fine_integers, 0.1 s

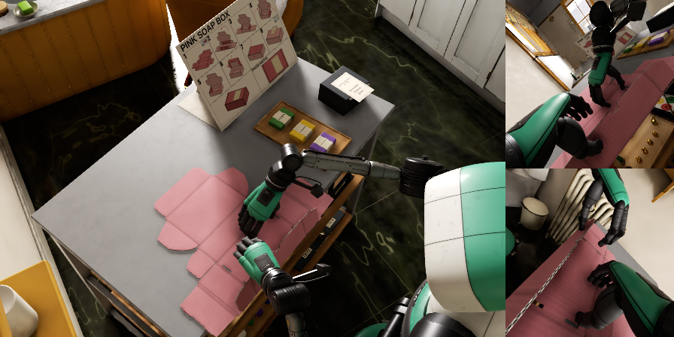R 556 -56 757, 10 1 -100, 4 100 1, 61, tips 15 7 124, 19 83 125, 4 83 125, -12 84 122, -27 86 109. L 489 53 805, 32 -16 -93, -85 38 -36, 52, tips 15 -13 124, 21 -80 125, 4 -80 125, -12 -80 122, -28 -82 109. Base. Camera 172 475 1904, 36 -47 -81, -80 -60 -1
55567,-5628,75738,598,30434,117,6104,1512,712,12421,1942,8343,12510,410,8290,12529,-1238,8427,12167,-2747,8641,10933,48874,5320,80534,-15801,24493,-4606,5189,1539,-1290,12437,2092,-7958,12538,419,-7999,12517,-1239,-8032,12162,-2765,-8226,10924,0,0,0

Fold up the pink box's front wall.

55484,-5901,73702,469,30560,146,4548,1510,1011,12488,2062,8279,12573,411,8323,12531,-1241,8410,12166,-2713,8709,10942,51155,5364,78950,-16829,24645,-3234,3566,1353,-2261,12360,2089,-7974,12540,420,-8012,12520,-1242,-8018,12160,-2763,-8229,10923,-3,-19,-1
